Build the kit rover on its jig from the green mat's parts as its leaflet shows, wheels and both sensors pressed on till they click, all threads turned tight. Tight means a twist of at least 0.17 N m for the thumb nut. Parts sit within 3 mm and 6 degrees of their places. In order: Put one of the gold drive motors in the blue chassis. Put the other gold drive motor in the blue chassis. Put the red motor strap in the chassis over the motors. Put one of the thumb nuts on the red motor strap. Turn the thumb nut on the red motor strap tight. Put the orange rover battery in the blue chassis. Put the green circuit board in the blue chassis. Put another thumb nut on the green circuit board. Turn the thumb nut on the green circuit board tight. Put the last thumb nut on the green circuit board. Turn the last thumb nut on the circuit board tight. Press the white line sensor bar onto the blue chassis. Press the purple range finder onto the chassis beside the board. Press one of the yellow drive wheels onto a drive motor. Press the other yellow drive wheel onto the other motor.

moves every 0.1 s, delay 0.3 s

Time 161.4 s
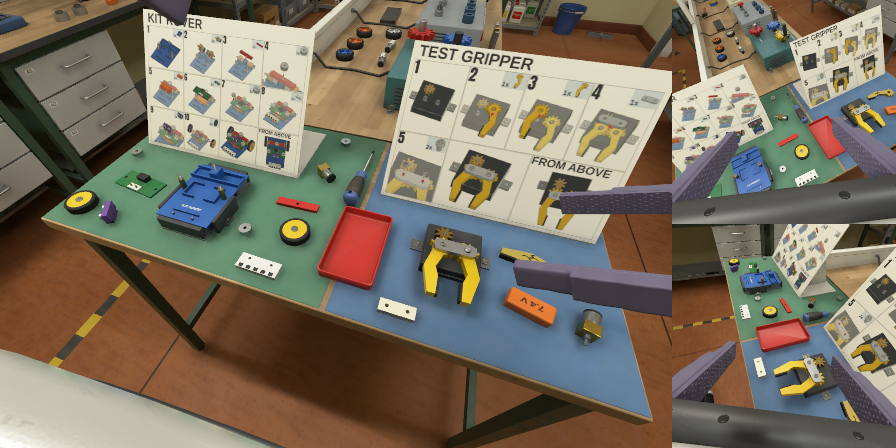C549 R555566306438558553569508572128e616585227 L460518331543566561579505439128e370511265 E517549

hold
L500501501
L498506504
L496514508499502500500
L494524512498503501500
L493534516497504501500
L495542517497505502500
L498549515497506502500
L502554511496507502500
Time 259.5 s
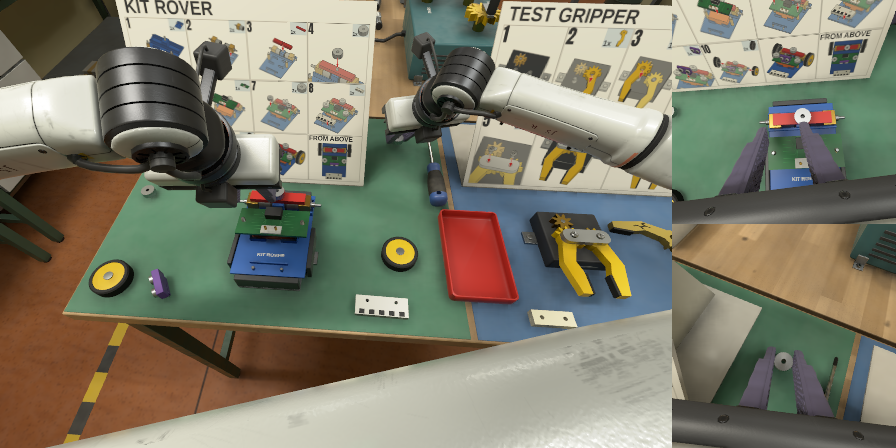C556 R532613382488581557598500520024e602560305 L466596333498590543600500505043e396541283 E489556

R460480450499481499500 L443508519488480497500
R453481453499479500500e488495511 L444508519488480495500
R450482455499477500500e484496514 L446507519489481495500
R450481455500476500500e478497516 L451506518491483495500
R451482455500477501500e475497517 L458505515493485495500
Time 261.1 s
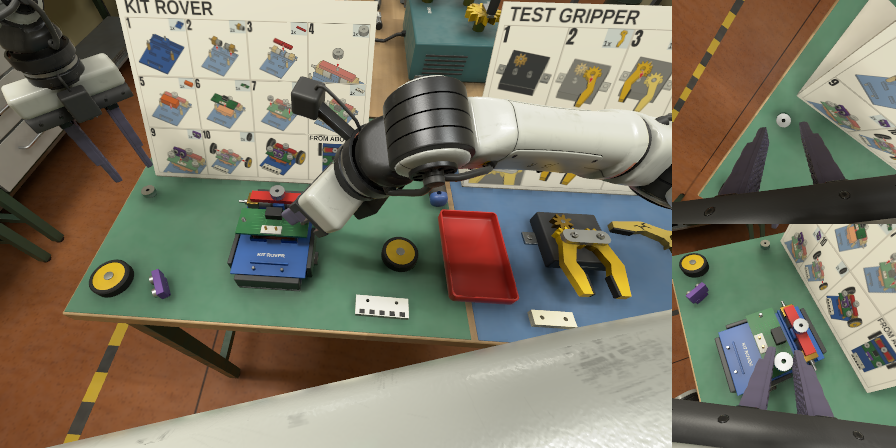C556 R486596324452582533556500583024e590559312 L410603351500600500576500566043e392541279 E489556

R501509500
R501507500
R500506500
R500505500
hold
hold
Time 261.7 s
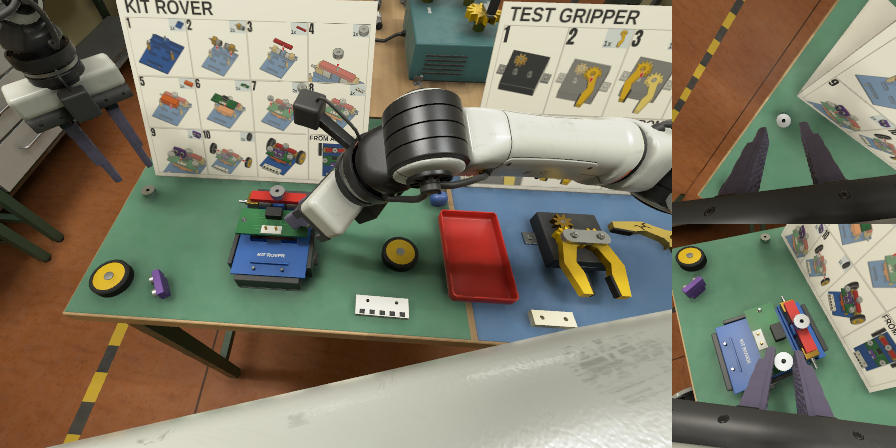C556 R486600325453582532556499583024e591560311 L410603351500600500576500566043e392541279 E489556

hold
R501500500499500500511
hold
hold
hold
hold
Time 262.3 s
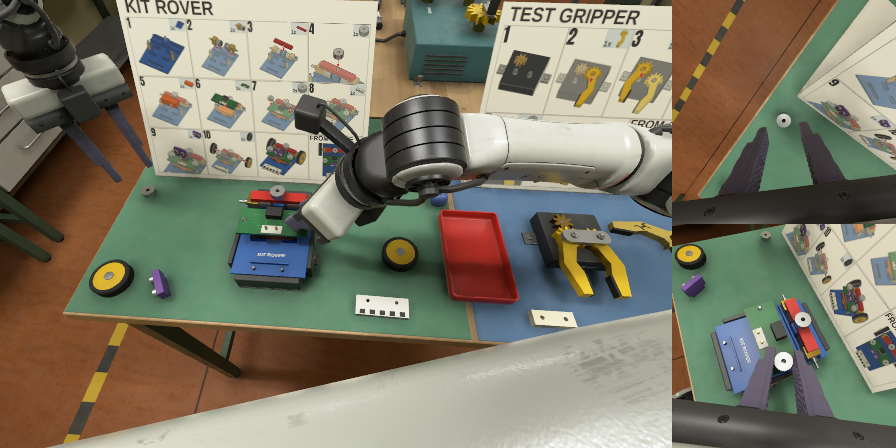C556 R486601325452582532555500583024e591561311 L411603351500600500576500566043e392541279 E489556

R499499500
R499499500500500499500
R500499500497500495500
R501499500493500490500
R501500499491500487500
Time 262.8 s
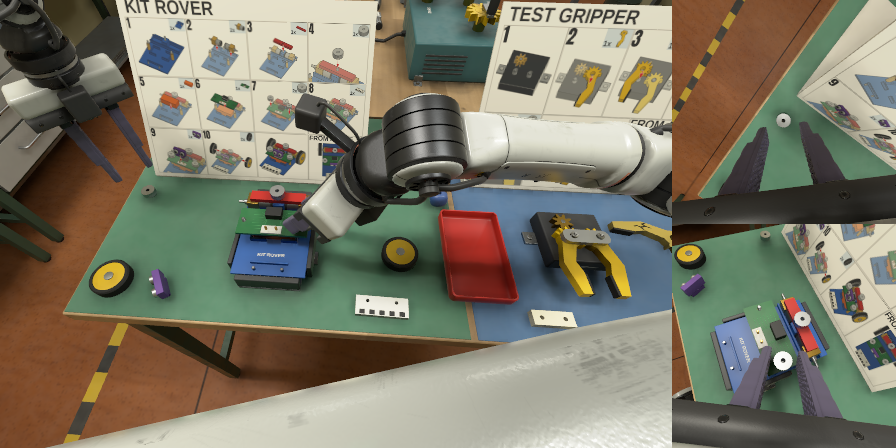C556 R486601325453582532556500583035e591561311 L410603351500600500576500566043e392541279 E489556

R501501499491500486500
R502501499491500486500
R502501499491500487500
R501502499491500487500
R501502499491500487500
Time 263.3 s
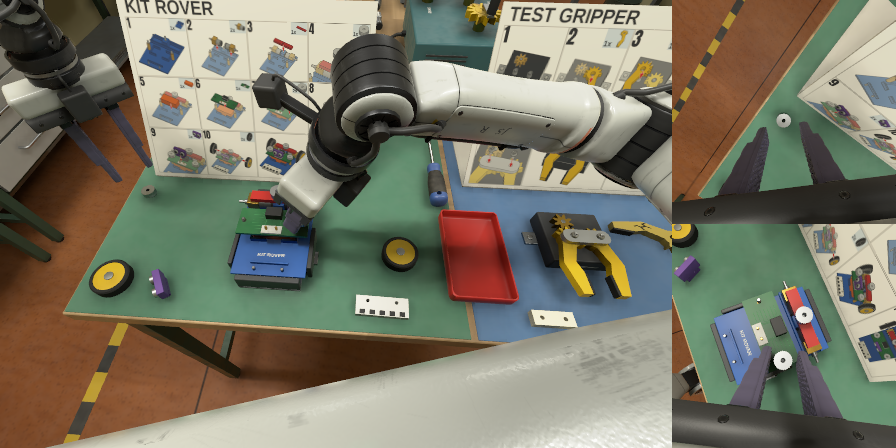C556 R487601324471594519555500583035e581556316 L410603351500600500576500566043e392541279 E489556

R501502499491500487500
R501503499492497487500e475484504
R501502500496479492500e486479504
R500500500500460498500
R501500500500452500500
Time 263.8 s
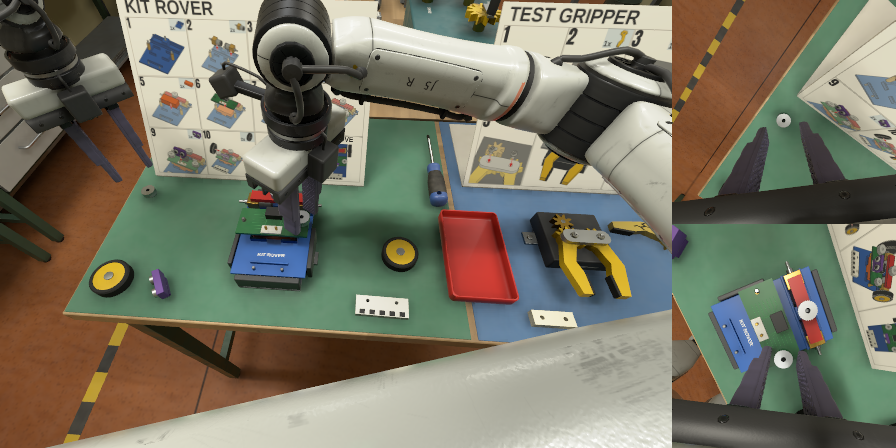C556 R487602324496600502555501584035e565551320 L410603351500600500576500566043e392541279 E489556

R500499500500451500500
R499500500500451500500
R500500500500451500500
R500500500500451501500
R500500500500451501500
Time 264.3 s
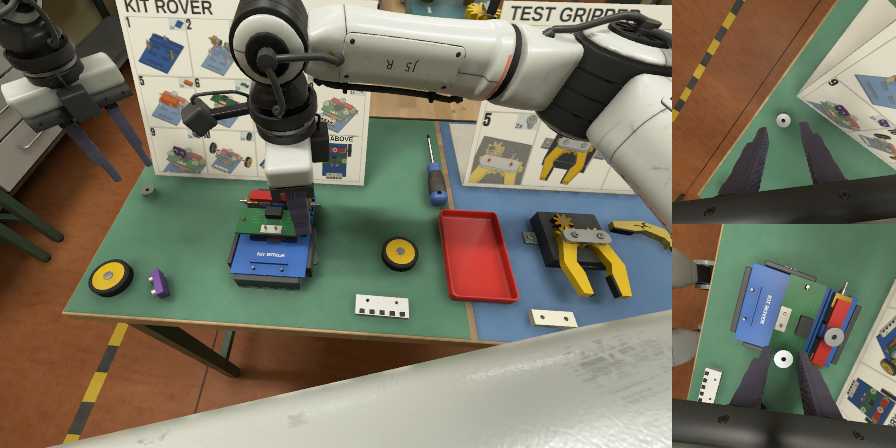C556 R487602324501600500480500598035e561544321 L410603351500600500576500566043e392541279 E489556

R500500500500450500500
R500500500500450500500
R500500500500451500500
R500500500500451500500
R500500500500451500500
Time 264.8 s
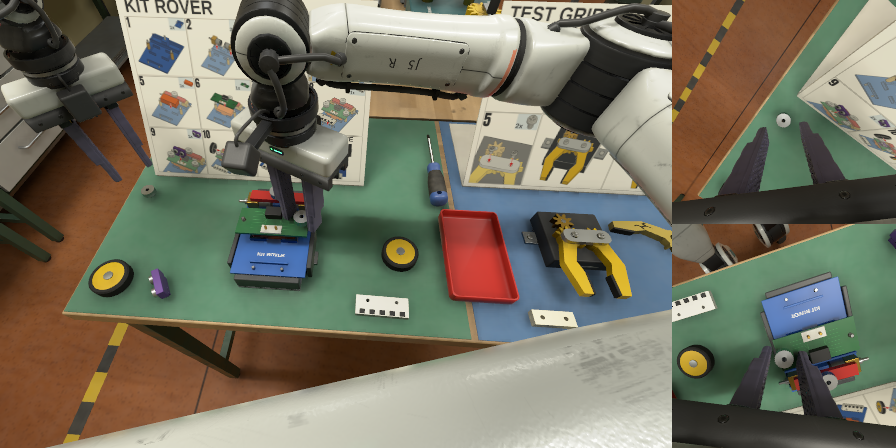C556 R487602324500600500409500541035e562542321 L410603351500600500576500566043e392541279 E489556

R500500501500451500500
R500500500500451500500
R500500500501451500500
R500500500501450500500
R500500500500454500500
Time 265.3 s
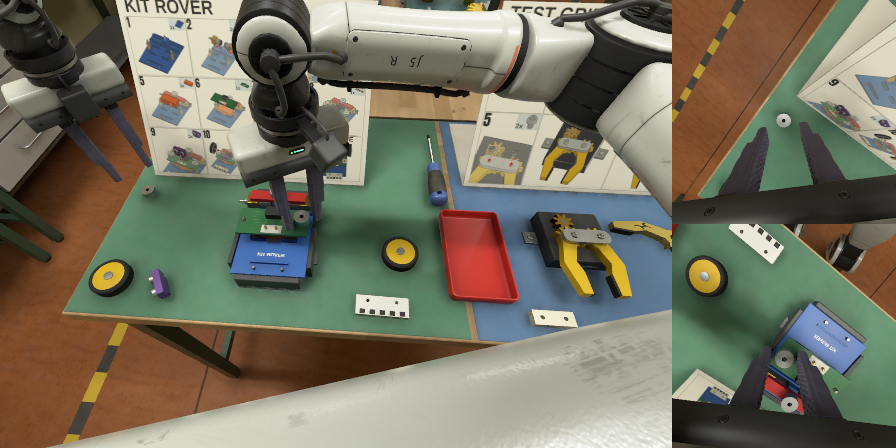C556 R487602324500600500413500450035e562541321 L410603351500600500576500566043e392541279 E489556

R500500500500472500500
hold
R500500500500499500500
R500500500500500500465
hold
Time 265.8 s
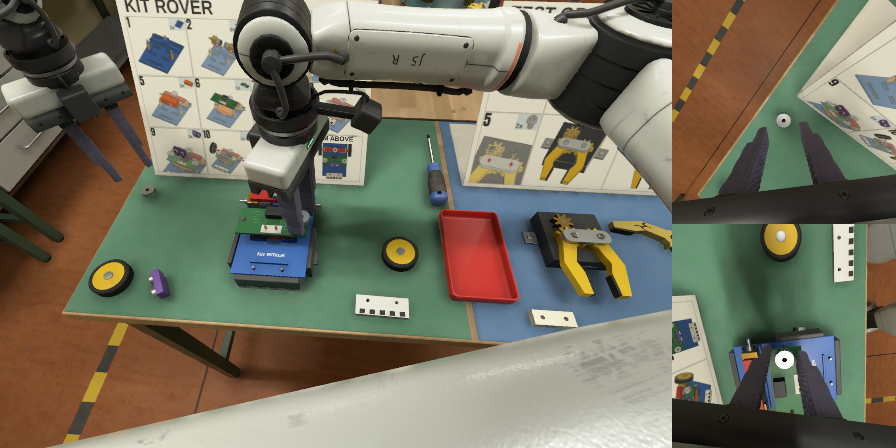C556 R487602324499600500468500405035e563540321 L410603351500600500576500566043e392541279 E489556

hold
hold
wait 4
R500501500500523500500
R500502500500545500500
R500502500500552500500
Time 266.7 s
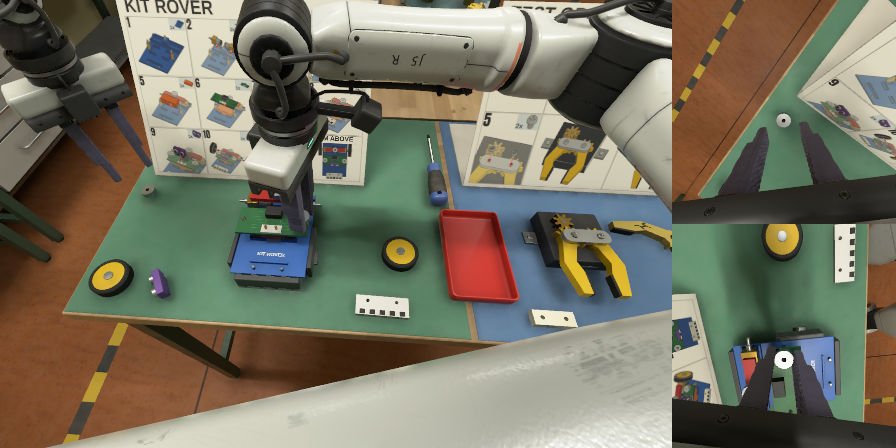C556 R487602324499600500468500405023e563540322 L410603351500600500576500566043e392541279 E489556

R500502500499553500500
R500502500499553500500
R500502500500553500500
R500502500500553500500
R500502500500553500500
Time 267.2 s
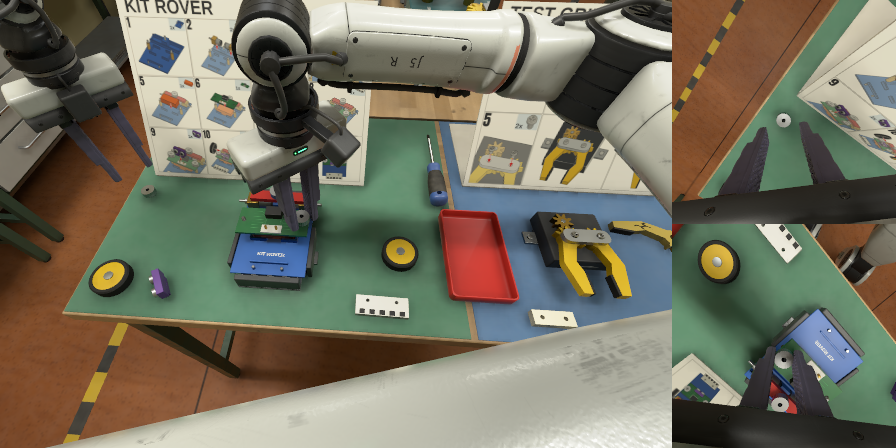C556 R487602324500600501412500452023e562541322 L410603351500600500576500566043e392541279 E489556

R500502500500553500500
R500502500500553500500
R500502500500553500500
R500502500500553500500
R500502500500553500500
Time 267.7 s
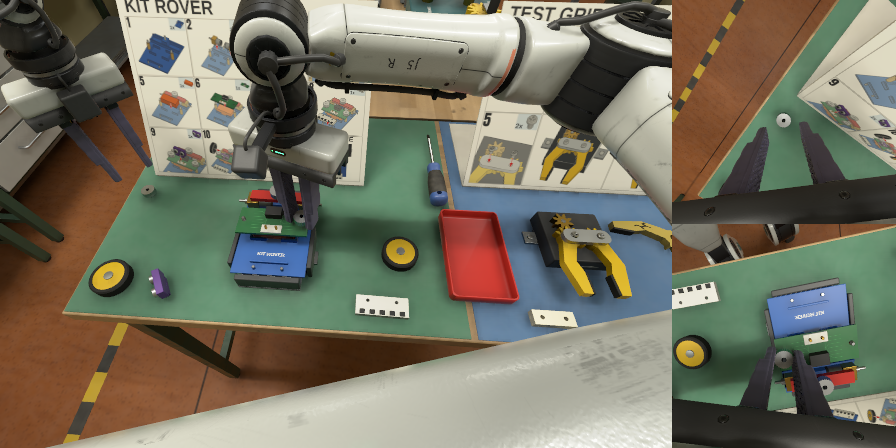C556 R487602324500600500413500549023e562542321 L410603351500600500576500566043e392541279 E489556

R500502500500553500500
R500502500500553500500
R500502500500553500500
R500502500500553500500e500507499
R500502500500553500500
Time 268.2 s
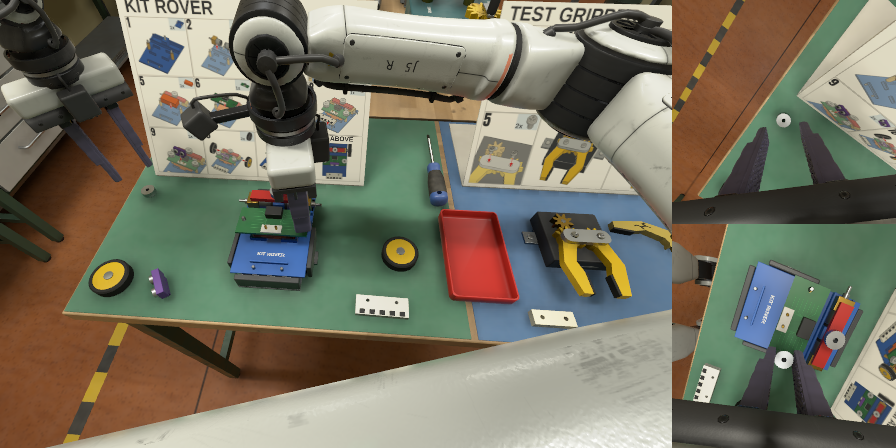C556 R487602324501600500485500599023e561544321 L410603351500600500576500566043e392541279 E489556

R500502500500553500500
R500502500500553500500
R500502500500553500500
R500502500500553500500
R500502500500553500500e502495501
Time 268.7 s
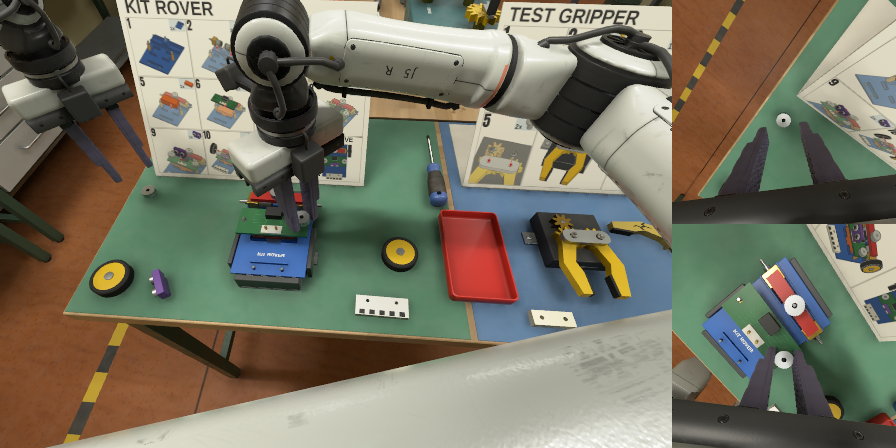C556 R487603324500600500576500565023e561547321 L410603351500600500576500566043e392541279 E489556

R500502500500553500500
R500502500500554500500
R500502500500553500500
R500502500500553500500
R500502500500549500500
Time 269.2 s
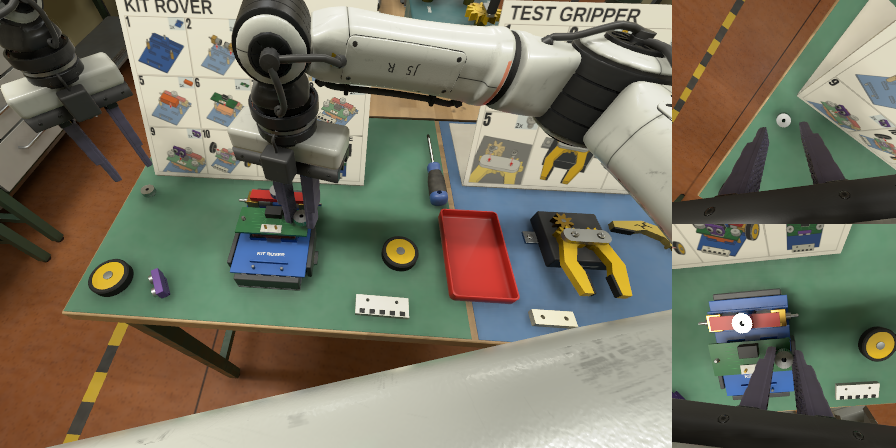C556 R487602324500600500592500461023e562546321 L410603351500600500576500566043e392541279 E489556

R500502500500531500500
hold
hold
hold
R500502500500499500510
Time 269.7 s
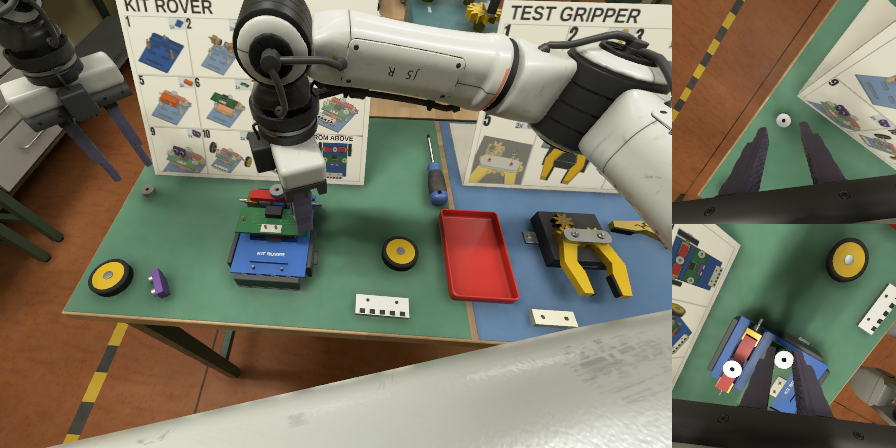C556 R487602324499600500529500404023e562548321 L410603351500600500576500566043e392541279 E489556

R500502500500498500500
R500502500500494500500
R500502500500486500500
R500501500500469500500
R500500500500453500500
R500500500500447500500
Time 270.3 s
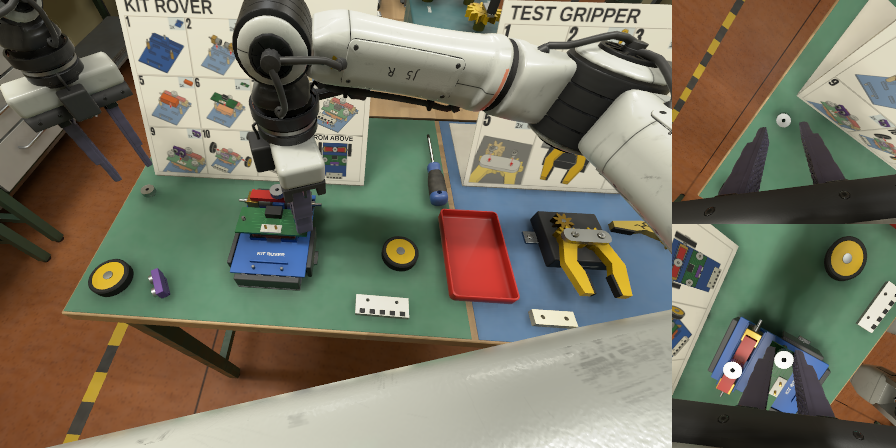C556 R487602324500600500532500405034e562548321 L410603351500600500576500566043e392541279 E489556

R500500500500446500500
R500500500500445500500
R500500500500445501500
R500500500500446501500
R500500500500446500500
